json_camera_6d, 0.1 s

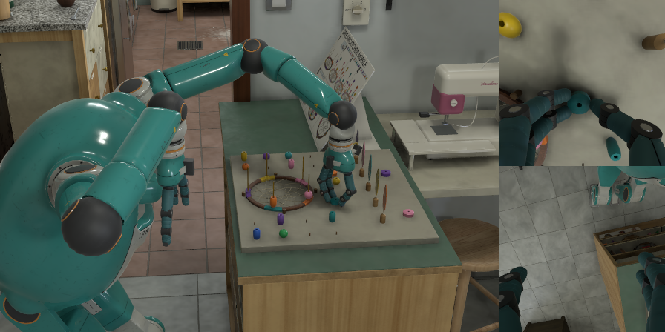R -152 103 1449, 0 88 47, 9 -47 88, 126, tips 0 -75 146, 12 74 147, -12 74 147. L 226 83 1877, 0 89 46, 66 35 -67, 20, tips 0 18 146, 12 -21 147, -12 -19 147. Base. Camera 1826, -1 -88 -47
{"right": {"position": [-0.152, 0.103, 1.449], "rotation": [-0.996, -0.040, 0.084, 0.093, -0.469, 0.878], "gripper": 0.126, "thumb": [0.000, -0.075, 0.146], "index": [0.012, 0.074, 0.147], "middle": [-0.012, 0.074, 0.147]}, "left": {"position": [0.226, 0.083, 1.877], "rotation": [0.752, -0.302, 0.586, 0.659, 0.348, -0.667], "gripper": 0.020, "thumb": [0.000, 0.018, 0.146], "index": [0.012, -0.021, 0.147], "middle": [-0.012, -0.019, 0.147]}, "base": [0.000, 0.000, 0.000]}

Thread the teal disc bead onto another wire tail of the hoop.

{"right": {"position": [-0.152, 0.103, 1.449], "rotation": [-0.996, -0.039, 0.085, 0.093, -0.469, 0.878], "gripper": 0.126, "thumb": [0.000, -0.075, 0.146], "index": [0.012, 0.074, 0.147], "middle": [-0.012, 0.074, 0.147]}, "left": {"position": [0.226, 0.068, 1.869], "rotation": [0.746, -0.305, 0.592, 0.666, 0.338, -0.665], "gripper": 0.005, "thumb": [0.000, 0.008, 0.143], "index": [0.012, -0.014, 0.145], "middle": [-0.012, -0.014, 0.146]}, "base": [0.000, 0.000, 0.000]}
